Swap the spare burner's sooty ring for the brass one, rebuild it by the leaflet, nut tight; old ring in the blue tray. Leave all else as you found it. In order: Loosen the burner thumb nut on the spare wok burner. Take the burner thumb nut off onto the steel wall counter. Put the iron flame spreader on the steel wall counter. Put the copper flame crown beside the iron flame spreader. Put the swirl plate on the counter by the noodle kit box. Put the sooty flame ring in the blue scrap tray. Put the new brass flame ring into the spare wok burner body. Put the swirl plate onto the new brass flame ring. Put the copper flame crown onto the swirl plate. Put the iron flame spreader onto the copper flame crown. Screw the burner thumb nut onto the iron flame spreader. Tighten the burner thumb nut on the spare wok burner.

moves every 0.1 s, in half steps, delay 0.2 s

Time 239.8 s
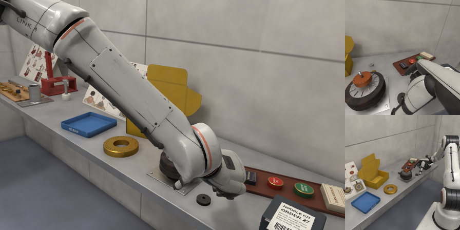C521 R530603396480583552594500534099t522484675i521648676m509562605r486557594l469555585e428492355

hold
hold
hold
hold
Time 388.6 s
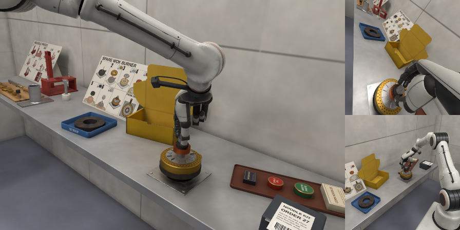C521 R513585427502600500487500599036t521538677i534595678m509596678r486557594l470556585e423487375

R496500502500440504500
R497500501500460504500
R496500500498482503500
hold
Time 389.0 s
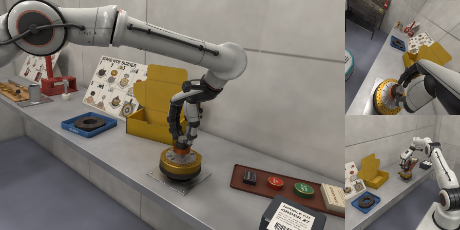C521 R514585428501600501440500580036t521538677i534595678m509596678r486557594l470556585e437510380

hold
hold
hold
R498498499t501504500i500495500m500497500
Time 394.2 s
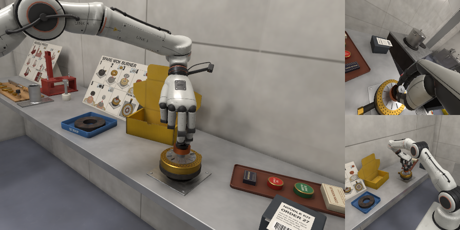C521 R514586428501600499493499400018t519547676i534585678m508587678r486561580l469559572e424507406

R495498501t507530489m500483492
Rt508531489i497482494
hold
R495498501502496501500t504518495i497490497m499490496
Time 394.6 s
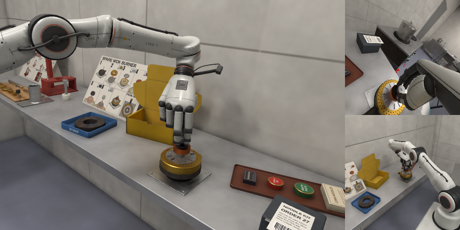C521 R514586428501600499483499402018t518547676i535585678m509588678r486561579l469559572e427513407

R495498501502492501500t500502500i499499500m500499500
R495498501502480501500t500499500i500501500m500501500
R495498501502462501500t500499499i500501499m500502500
R495498501500444500500t500499499i500502499m500502500
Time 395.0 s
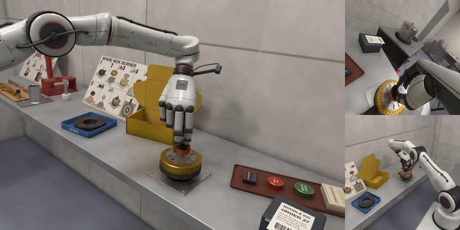C521 R514586428500600499487500401021t518545677i535586679m509589678r486561579l469559572e426511406

R495498501500432500500t499498500i499502500m500502500
R495498501500426500500t501492500i499508500m500507500r500499502l501498503
R494496499501420498500t502493501i499509500m500508500r500500505l501497508
R494496499501416498500i500505500m500504500r500498506l500499506
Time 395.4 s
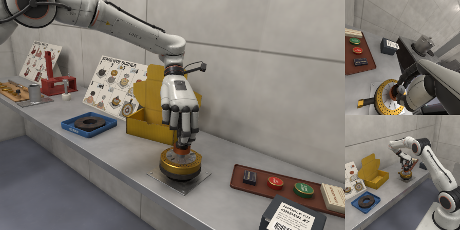C521 R513586428499600499530500405026t518543676i534590678m509592678r486561580l469559572e418495403

R493496496501414498500t502499500m500499500r500495506l500499503
R495498497501412498500i500499500r500496506l500500502
R495498497501414498500r500498505l501500502
R495498497503422499500l501500502
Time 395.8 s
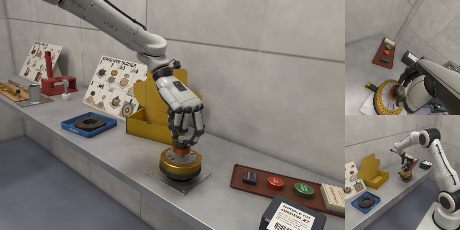C521 R513586428499600499585500448038t521537676i534596678m509596678r486556589l469556580e404476391

R492498498503428499500r500500503l500500502
R495498497503438499500r500501502l500500503
R498498496504456498500r500501502
R498498496504468498500
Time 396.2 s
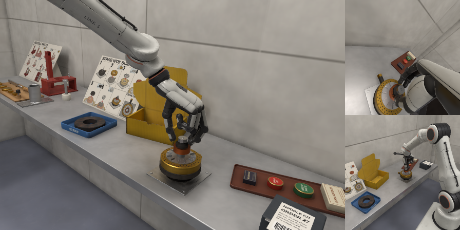C521 R513586428499600498600501500037t521537676i534596678m509596678r486556593l469556583e399470383

R497498498503470499500l501499501
R498498496502470501500
R498500496502470501500
R499498497501472498500
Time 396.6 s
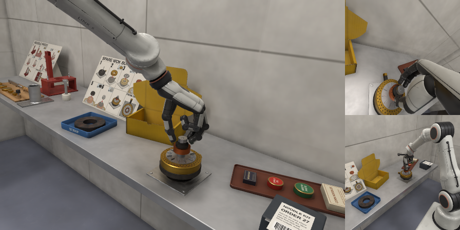C521 R513586427500600499598500521037t521537676i534596678m509596678r486557594l470556585e399469380

R499498497501470498500
R498500496502470501500
R499500497502470501500
R498498499503470499500
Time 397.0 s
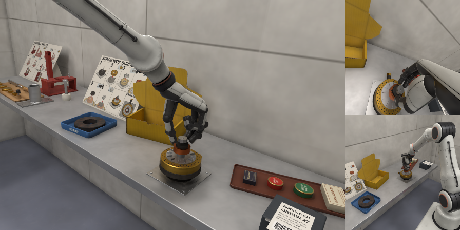C521 R513586427500600499591501542037t521537676i534596678m509596678r486557594l470555585e400470378

R498498499503470499500
R499498497502470501500
R499500497500468500500
R498500499500458500500
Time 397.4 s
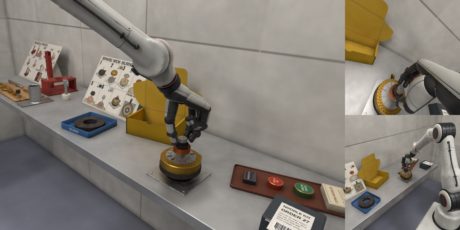C521 R513586427500600499578500562037t521537676i534596678m509596678r486557594l470555585e403471376

R498498499502458501500
R499498497502476501500
hold
R497498498502500501500
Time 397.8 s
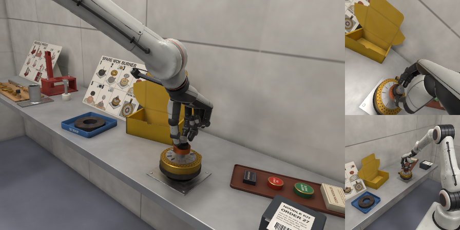C521 R513586427500600499558501582037t521537676i534596678m509596678r486557594l470555585e408474375

hold
hold
hold
hold
R498500499
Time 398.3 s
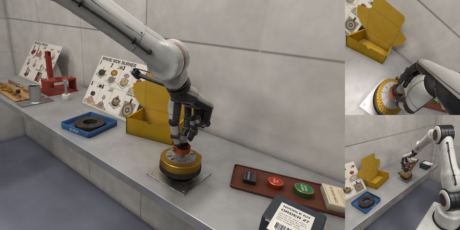C521 R513585427500600500557500582037t521537676i534596678m509596678r486557594l470555585e409474375

R497500498
hold
hold
hold
Rt500503501i500495500m500495500
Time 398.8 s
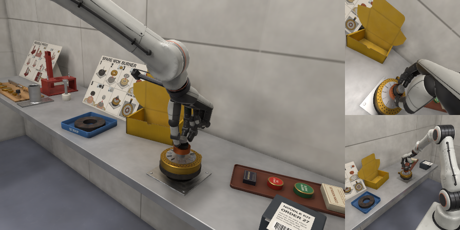C521 R513586427500600500557500582037t521537676i534596678m509596678r486557594l470555585e409474375

Rm500494500
Rt500504500i500494500m500494500
Rt500506500i500494500m500494500
R498498499i500499500m500499500
Rt500505500m500500499
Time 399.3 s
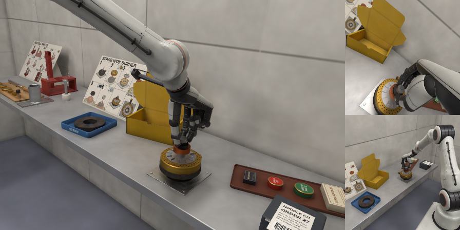C521 R513586427500600500557500582028t521541677i534591679m509590679r486557594l470555585e409474375

Rt500506499
Rt500502500
Rt501512497i499491498m500492498r500500498l500500499
Rt503527490i497483495m499485494r500500496l500500496
Rt505541482i496477492m499479490r500500496l501501496
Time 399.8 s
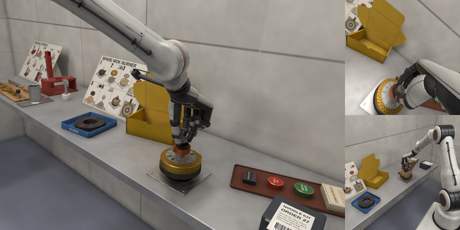C521 R513586427500600500557500582021t521547677i534590678m509589678r486557594l470555584e409474375

Rr500500496l501501496
R498496499500508500500t505540482i496477492m499480491r500500496l501501496
R495496501500530500500r499500496
R495496501501546498500r499501496l500501497
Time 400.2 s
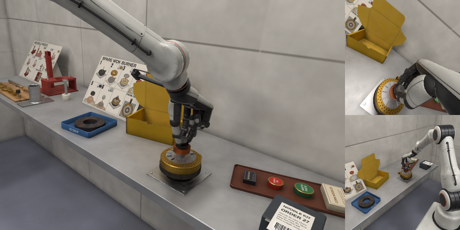C521 R513586427500600500558500582018t521549676i534589678m508587677r486557589l470556580e409474375

R496496500501544498500i496479492r500501496l500501497
R497496501498540499500
R498496499498538499500t510540483m500478490r500501497l500501497
R498496499498534499500
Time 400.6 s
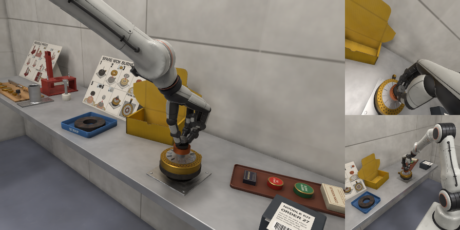C521 R512586428499600500581500558017t517549676i534587678m508588678r486558583l470558575e403471376

R498496499500532500500t512540482r499502498l500501498
R497496498500530500500
R497496498500530500500
R498496499500532500500t513540483r500502499
